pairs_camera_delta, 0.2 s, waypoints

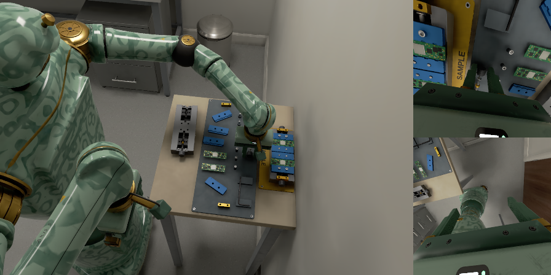R -155 166 666, -1 55 83, -13 83 -55, 110. L 141 54 1080, -1 55 84, -99 -11 6, 24. Base. Camera 1804, 1 -55 -83

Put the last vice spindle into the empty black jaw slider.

R: position x=+0 y=+0 z=+0 | L: position x=-1 y=+1 z=+0 rotation rx=+0.1 ry=+0.4 rz=-0.2 grip=-16 | base forward=+0 left=+0 turn_left=+0.0
